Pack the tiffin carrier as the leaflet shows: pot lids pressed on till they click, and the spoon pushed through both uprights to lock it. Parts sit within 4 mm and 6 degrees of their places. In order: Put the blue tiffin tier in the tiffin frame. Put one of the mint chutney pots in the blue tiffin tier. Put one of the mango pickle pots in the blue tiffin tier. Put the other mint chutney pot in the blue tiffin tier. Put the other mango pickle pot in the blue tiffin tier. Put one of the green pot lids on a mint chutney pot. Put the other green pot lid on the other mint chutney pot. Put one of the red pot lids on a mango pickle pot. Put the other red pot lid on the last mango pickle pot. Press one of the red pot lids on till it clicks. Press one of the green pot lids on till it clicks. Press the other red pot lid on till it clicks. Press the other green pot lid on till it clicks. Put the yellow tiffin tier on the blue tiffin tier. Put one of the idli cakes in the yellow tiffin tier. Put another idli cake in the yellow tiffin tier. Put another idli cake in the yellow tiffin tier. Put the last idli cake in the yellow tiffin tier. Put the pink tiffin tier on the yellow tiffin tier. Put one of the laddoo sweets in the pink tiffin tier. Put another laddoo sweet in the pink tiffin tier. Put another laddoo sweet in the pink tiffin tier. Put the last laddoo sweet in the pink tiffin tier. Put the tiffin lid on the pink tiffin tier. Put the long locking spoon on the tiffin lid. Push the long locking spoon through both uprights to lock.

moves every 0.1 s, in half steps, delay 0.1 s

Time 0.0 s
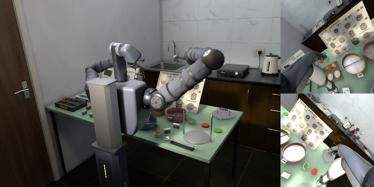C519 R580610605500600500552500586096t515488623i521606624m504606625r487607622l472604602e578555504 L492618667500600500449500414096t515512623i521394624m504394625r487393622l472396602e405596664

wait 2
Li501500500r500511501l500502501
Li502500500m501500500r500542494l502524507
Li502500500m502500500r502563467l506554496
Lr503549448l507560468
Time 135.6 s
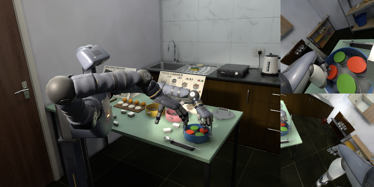C519 R525610467500600500599500490096t515488623i521606624m504606625r487607622l472604602e433555426 L589676566508598482464519591000t521456581i518455623m506456575r490460566l477461559e512626638

L498532504i499495502
L500518500i499493502
L495502491i498492502
L484488477500500500500
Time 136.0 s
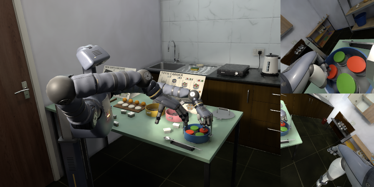C519 R525610468500600500599500490096t515488623i521606624m504606625r487607622l472604602e433555426 L589676567507598483464518591000t521456581i518455624m506456575r490460566l477461559e512625638

L468476461i499492502
L451472444i500497501
L452490447502500501500i500499500e500480504
L470518469i500501500
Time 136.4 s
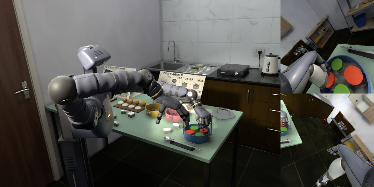C519 R526610468500600500599500490096t515488623i521606624m504606625r487607622l472604602e433555426 L582672559507598483464518591000t521456581i517451625m506456575r490460566l477461559e512623640

L490528489
L499520497
hold
hold
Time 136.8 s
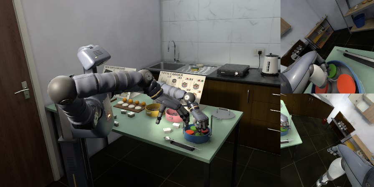C519 R526610468500600500599500490096t515488623i521606624m504606625r487607622l472604602e433555426 L579676554506598484464517592000t521456581i517452624m506456575r490460566l477461559e512623639

hold
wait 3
L500506500
L500512500
L499518502
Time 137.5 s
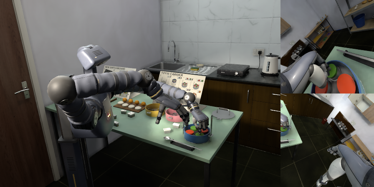C519 R525610468500600500599500490096t515488623i521606624m504606625r487607622l472604602e433555426 L579676554507598484464518591000t521456581i517452624m506456575r490460566l477461559e512623639

L499522502
L499528502
L499532502
L500534504
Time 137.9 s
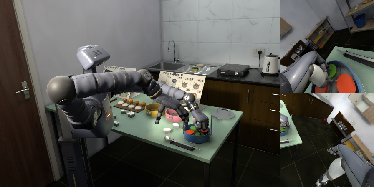C519 R525610468500600500599500490096t515488623i521606624m504606625r487607622l472604602e433555426 L579676554507598483464519591000t521456581i517453624m506456575r490460566l477461559e512624639

L500536504
Li499497501
L500538504i499496501
L499540506
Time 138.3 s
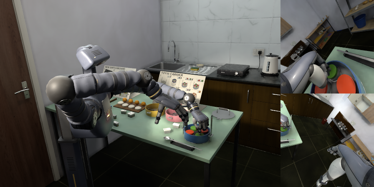C519 R525610468500600500599500490096t515488623i521606624m504606625r487607622l472604602e433555426 L579676554508598482464519591000t521456581i518455624m506456575r490460566l477461559e512624639

hold
Li499494502
Li499493502
hold
L498530504i498492502
L500516500i498490503
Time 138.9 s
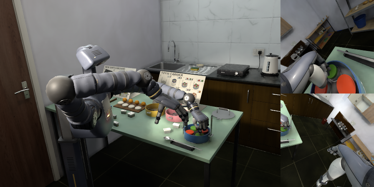C519 R525610468500600500599500490096t515488623i521606624m504606625r487607622l472604602e433555426 L579676554508598482464520591000t521456581i517453623m506456575r490460566l477461559e512624639

L500494500i499496502
L500470500498500499500i499498501
L497440505497500496500
L490414517i501504499e493452525
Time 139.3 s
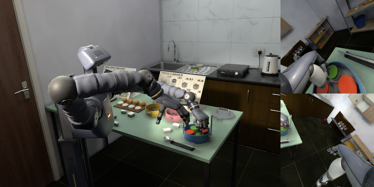C519 R526611468500600500599500490096t515488623i521606624m504606625r487607622l472604602e433555426 L579672554507598482464519591000t521456581i517449625m506456575r490460566l477461559e512623640

L479404530503502499500i501504499
L473412545505504503500
L468422555507504503500i500501500
L464426563507504503500
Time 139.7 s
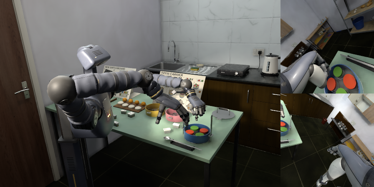C519 R525610468500600500599500490096t515488623i521606624m504606625r487607622l472604602e433555426 L574653562507599485465517592000t521456581i518453624m506456575r490460566l477461559e509613646

L459434569507506503500i500499500
L454448576507506503500
L451466581507506503500e449480553
L449488586509508504500
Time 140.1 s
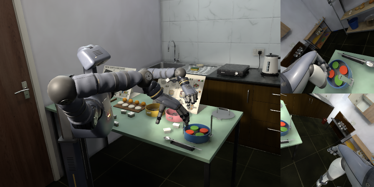C519 R525610468500600500599500490096t515488623i521606624m504606625r487607622l472604602e433555426 L565640577505599490468511594000t521456581i518454624m506456575r490460566l477461559e501607657

L449510586509508504500i499498501
L450532583509506504500
L456550570509504504500
L467568551507504503500
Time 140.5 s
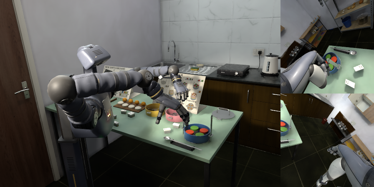C519 R525610468500600500599500490096t515488623i521606624m504606625r487607622l472604602e433555426 L554644596503600496472505596000t521456581i517453624m506456575r490460566l477461559e489607668

L481572531
L493560515502502501500
L498538504
L500516500
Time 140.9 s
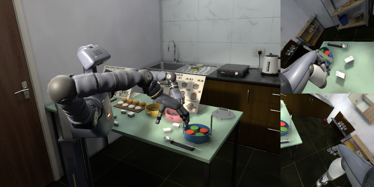C519 R526610468500600500599500490096t515488623i521606624m504606625r487607622l472604602e433555426 L550657602502600499474502597000t521456581i517452624m506456575r490460566l477461559e482611672

hold
hold
hold
Lt500500508i499491503m500500504
Lt498508529i500472505m499496522l501500500
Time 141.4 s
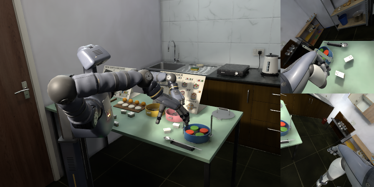C519 R526610468500600500599500490096t515488623i521606624m504606625r487607622l472604602e433555426 L550658602502600499474502597000t521456581i517452625m506456575r490460566l477461559e482612672

Lt496532542i503458503m499473543
Lt495549532i504457498m500448543
Lt497545512i504472495m501446524l501500500
Lt498527499i505484496m501465505
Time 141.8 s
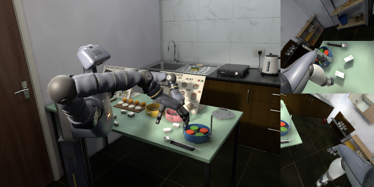C519 R526610468500600500599500490096t515488623i521606624m504606625r487607622l472604602e433555426 L550658602502600499474502597068t516494626i520404627m505418624r490460566l478461559e482612672

Lm501485499
hold
Lm500498500
L496500505t500491501i500505501m500506500
L485504522502502501500t500484501i500512501m500513500
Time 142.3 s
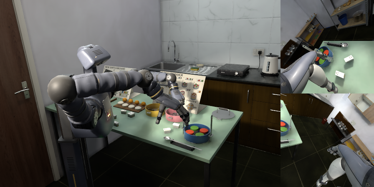C519 R526610468500600500599500490096t515488623i521606624m504606625r487607622l472604602e433555426 L550658602502600499474502597096t515512623i524394624m506394625r490460566l479461559e482612672

L473508545506504501500t500485501i500514501m500513500
L460514567508504502500t500488500i500512500m500512500
L451522581508504502500t500487500i500512500m500512500
L446526587509506504500t500486500i500511500m500512500
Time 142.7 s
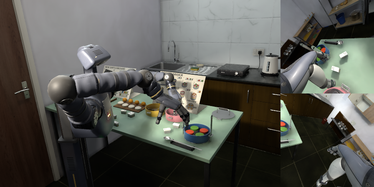C519 R526610468500600500599500490096t515488623i521606624m504606625r487607622l472604602e433555426 L545660610501600502476498597070t515494624i524409626m506409625r490460566l479461559e475611675

L445526589509508504500t500488500i500512500m500512500
L445528589509508504500t500490500i500512500m500512500
L448528588510506502500t500492500i500512500m500511500
L450526585510506502500t500497499i500502499m500502499
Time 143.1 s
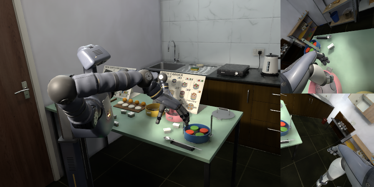C519 R526610468500600500599500490096t515488623i521606624m504606625r487607622l472604602e433555426 L533666630499600509481491598039t515479625i524425626m506425625r490460566l479461559e461610681

L453522577509506504500t500499500i500503500m500503500
L463518560507504503500t500498500i500503500m500502500
L476512542505502503500t501491498i499507499m500505499r500500498l500500498
L488506521t500498500i500501500m500501500r500499500l501500500
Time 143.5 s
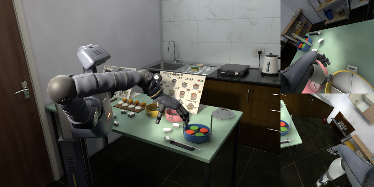C519 R525610468500600500599500490096t515488623i521606624m504606625r487607622l472604602e433555426 L524670646498599515485485598029t515475624i524431625m506431625r490460566l479461559e449608683

L497502507t501494498i500503499m500503499r500500499l500500499
Lt500503501i500498501m500499501r500500501l500500501
Lt500504501
Lm500499501
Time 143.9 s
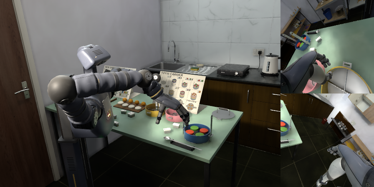C519 R526610468500600500599500490096t515488623i521606624m504606625r487607622l472604602e433555426 L522671649497599516486484598022t516471624i524434625m506433625r490460565l479461559e448608683

hold
hold
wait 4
L500516500
L500532500
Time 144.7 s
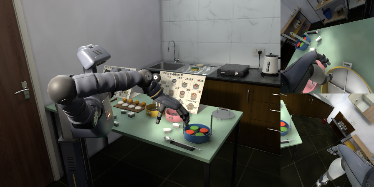C519 R526610468500600500599500490096t515488623i521606624m504606625r487607622l472604602e433555426 L522671649497599516486484598026t515474624i523433626m506433625r490460566l478461559e448608683

L500542500
L498544499t500495500i500505500m500504500
L498538499i500506500m500505500
L500528500t500495500i500507500m500505500
